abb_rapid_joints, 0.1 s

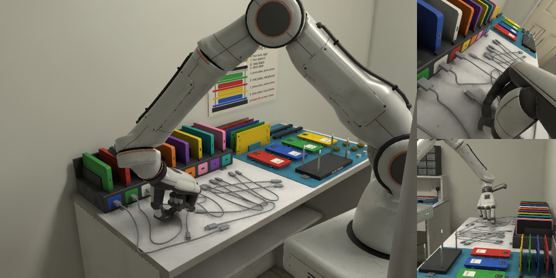R joints -43 38 101 -61 74 129, 547 259 2, 14 3 -99, 22 -98 0, 0, tips 25 58 155, 26 75 157, 9 64 89, -15 61 79, -31 59 72. Torso joints 518. Base. Camera -317 684 572, 79 -51 -34, -55 -84 -2
MoveAbsJ [-43.1,38.2,100.7,-61.0,73.7,128.9], vmax, fine, tool0;
g_MoveTo 0.0;
Set_thumb [24.6,57.5,154.7];
Set_index [26.4,74.8,157.1];
Set_middle [9.3,63.9,88.6];
Set_ring [-14.6,61.0,79.2];
Set_little [-31.2,59.4,72.2];
Set_torso [518.3];
Set_base [0.0,0.0,0.0];

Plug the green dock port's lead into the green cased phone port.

MoveAbsJ [-43.6,37.8,101.7,-61.2,72.7,127.9], vmax, fine, tool0;
Set_thumb [26.4,68.5,148.7];
Set_index [28.6,63.8,150.1];
Set_middle [9.3,63.7,89.1];
Set_ring [-14.6,61.2,79.0];
Set_little [-30.3,59.0,72.6];
Set_base [-0.1,0.0,0.0];
